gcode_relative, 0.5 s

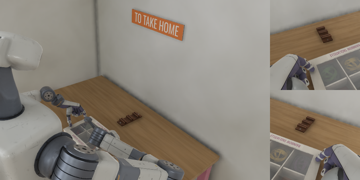R 466 28 62, 9 42 -90, 98 -21 0, 55, tips 16 -1 125, 15 95 126, 7 44 73, -10 40 66, -21 39 59. L 516 268 62, -8 -41 -91, -98 20 0, 56, tips 16 2 125, 15 -95 126, 6 -44 74, -10 -40 66, -22 -39 60. Base. Camera -210 -572 905, 72 47 -51, 56 -83 3

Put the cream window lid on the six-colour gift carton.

T1 G91 G1 X-0.2 Y-4.4 Z21.7 A0.0 B0.0 C0.0 S55.3
T1 M100 (thumb) 0.2 -1.0 0.0
T1 M100 (ring) 0.1 -0.1 -1.0
T2 G91 G1 X0.9 Y3.9 Z22.1 A0.0 B0.0 C0.0 S62.1
T2 M100 (thumb) -0.6 5.4 -0.5
T2 M100 (index) 0.0 -5.6 0.0
